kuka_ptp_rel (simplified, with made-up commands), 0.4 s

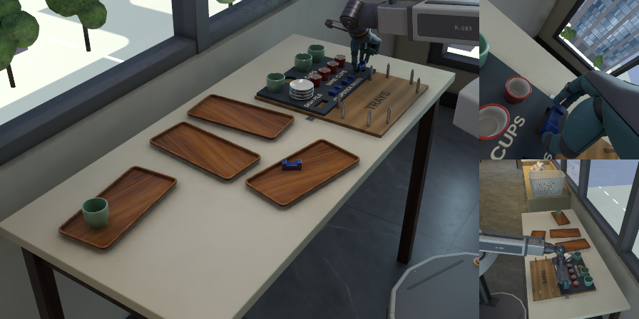R joints -16 79 81 -38 -76 90, 640 55 877, 1 0 -100, 41 -91 1, 45, tips 15 17 122, 24 77 123, 6 77 123, -8 28 64, -17 31 56. Torso joints 680. Base. Camera -766 1338 1755, 72 -42 -56, -52 -86 -2

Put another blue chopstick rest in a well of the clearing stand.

PTP_REL {A1 0.07, A2 -0.29, A3 -0.3, A4 -0.11, A5 0.74, A6 -0.43}
GRIP(30.7)
